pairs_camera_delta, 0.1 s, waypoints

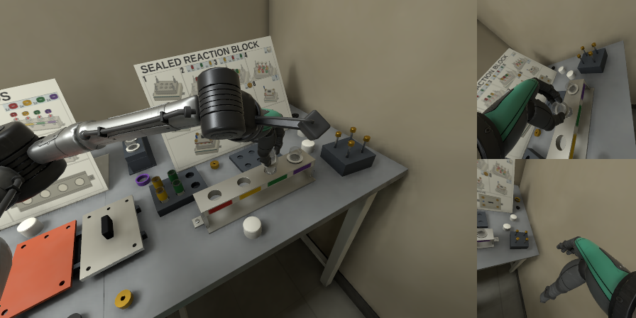R 332 -109 212, 9 76 64, 32 -63 71, 96, tips 15 -12 123, 21 106 124, 4 106 125, -13 107 122, -28 104 102. L 67 -10 430, 16 64 75, -40 74 -54, 20, tips 15 -29 124, 24 -64 125, 6 -65 125, -11 -43 56, -22 -42 51. Base. Head 24 27. Camera 390, -10 -76 -64

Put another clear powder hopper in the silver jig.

R: position x=+0 y=+1 z=+0 rotation rx=-0.1 ry=+0.3 rz=+0.1 | L: position x=+1 y=+4 z=+3 rotation rx=-0.5 ry=+0.0 rz=+0.1 grip=-15 thumb thumb_x=+0 thumb_y=-13 thumb_z=-4 index index_x=-1 index_y=+4 index_z=-1 middle middle_x=+0 middle_y=+8 middle_z=-3 ring ring_x=+1 ring_y=+1 ring_z=+0 little little_x=+0 little_y=+0 little_z=+0 | base forward=+0 left=+0 turn_left=+0.0 | head pan=+0.6 tilt=+0.1
